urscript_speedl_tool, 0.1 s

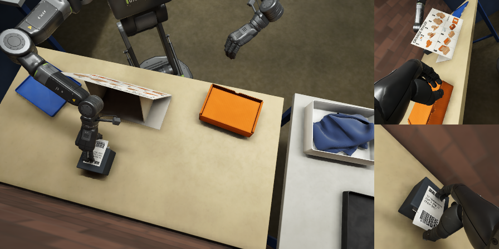R -414 931 207, -16 98 -8, -24 -12 -96, 88, tips 15 -5 124, 23 97 125, 6 98 125, -10 40 67, -21 39 60. L 180 829 615, -16 95 -26, 90 25 36, 10, tips 15 -34 124, 21 -59 125, 4 -59 125, -13 -60 122, -27 -62 109. Base. Camera 1818, -2 95 32, 100 2 0

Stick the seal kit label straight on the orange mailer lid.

speedl(in_tool([0.002, 0.017, -0.008, 0.30, 0.00, -0.04]), a=5) # right
rq_move(36) # right
set_thumb([0.000, 0.030, 0.008]) # right
set_index([0.000, -0.010, 0.000]) # right
set_middle([0.000, -0.009, 0.000]) # right
set_ring([0.000, 0.000, 0.000]) # right
set_little([0.000, 0.000, 0.000]) # right
speedl(in_tool([0.000, 0.000, 0.000, 0.00, 0.00, 0.00]), a=5) # left
rq_move(228) # left
set_thumb([0.000, 0.000, 0.000]) # left
set_index([0.000, 0.000, 0.000]) # left
set_middle([0.000, 0.000, 0.000]) # left
set_ring([0.000, 0.000, 0.000]) # left
set_little([0.000, 0.000, 0.000]) # left
set_base([0.000, 0.000, 0.00])
